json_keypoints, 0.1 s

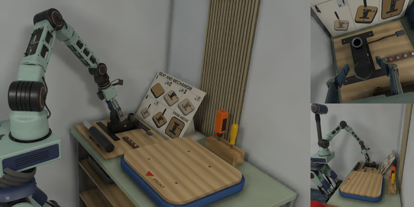R 580 234 812, 39 -6 -92, -14 -99 1, 97. Base. Camera -390 -1142 1563, 62 69 -37, 76 -65 6
{"arm": {"points": [533.6, 241.5, 922.5, 588.0, 292.1, 811.7, 572.0, 176.5, 812.4]}, "base": [0.0, 0.0, 0.000]}

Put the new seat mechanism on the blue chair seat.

{"arm": {"points": [545.1, 238.7, 892.8, 599.7, 288.2, 782.4, 584.2, 175.6, 782.7]}, "base": [-0.3, 0.1, 0.000]}
